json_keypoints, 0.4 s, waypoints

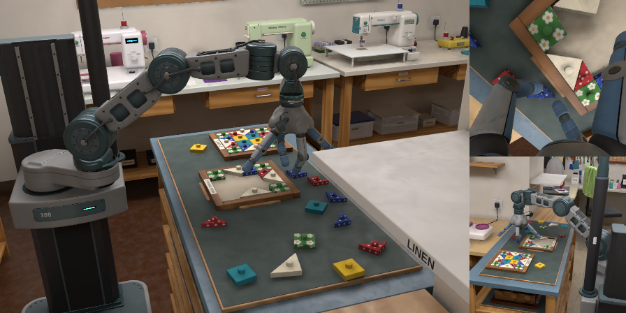R 315 609 44, 0 0 -100, -99 -14 0, 31, tips 0 -25 157, 124 0 138, 0 25 157, -124 0 138. Base. Camera 1373 183 547, -89 23 -39, 27 96 -4
{"arm": {"points": [314.9, 609.8, 164.2, 340.0, 612.8, 44.1, 289.4, 605.7, 44.2], "thumb": [0.0, -25.3, 157.2], "index": [124.1, 0.0, 138.0], "middle": [0.0, 24.8, 157.3], "ring": [-123.7, 0.0, 138.4]}, "base": [0.0, 0.0, 0.000]}

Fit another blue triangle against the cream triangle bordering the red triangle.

{"arm": {"points": [314.8, 609.3, 157.4, 335.6, 611.9, 37.3, 293.8, 606.0, 37.4], "thumb": [0.0, -21.3, 157.2], "index": [124.5, 0.0, 137.9], "middle": [0.0, 19.8, 157.3], "ring": [-123.8, 0.0, 137.9]}}
